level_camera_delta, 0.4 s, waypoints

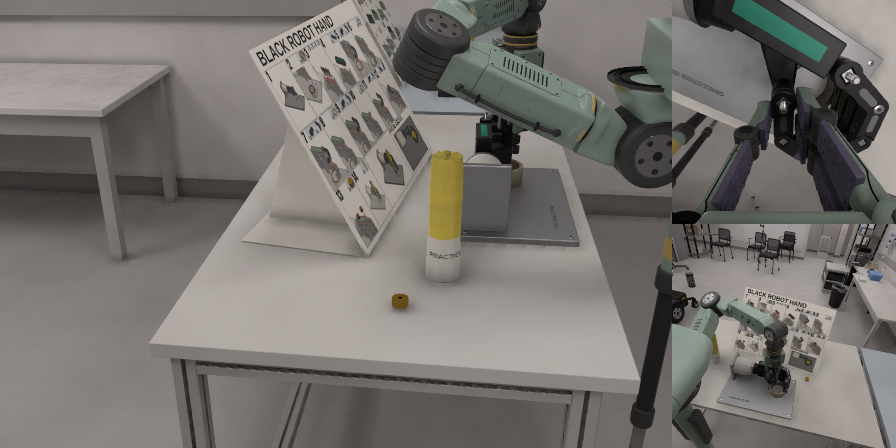R 341 452 1421, 0 100 0, -32 0 95, 21. Base. Camera 609, -1 43 90, 100 2 0

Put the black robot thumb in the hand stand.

R500500500500500500510 B500500500
